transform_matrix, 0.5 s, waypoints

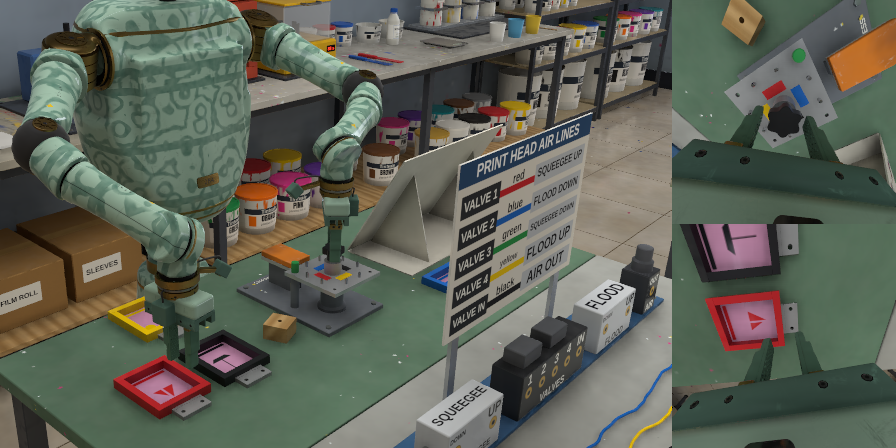R 534 -374 101, 1 0 -100, 99 15 1, 32. L 481 46 141, 0 0 -100, -73 69 0, 56. Base. Camera 1481 -1060 830, -62 68 -39, 73 68 3
right matrix: -0.146 0.989 0.013 0.534 0.989 0.146 0.003 -0.374 0.001 0.014 -1.000 0.101; gripper: 0.032
left matrix: -0.687 -0.727 0.001 0.481 -0.727 0.687 -0.004 0.046 0.002 -0.003 -1.000 0.141; gripper: 0.056
base: 0.000 0.000 0.000

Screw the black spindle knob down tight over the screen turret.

right matrix: -0.146 0.989 0.013 0.534 0.989 0.146 0.003 -0.375 0.001 0.014 -1.000 0.101
left matrix: -0.997 -0.082 -0.002 0.480 -0.082 0.997 -0.002 0.046 0.003 -0.002 -1.000 0.141; gripper: 0.036
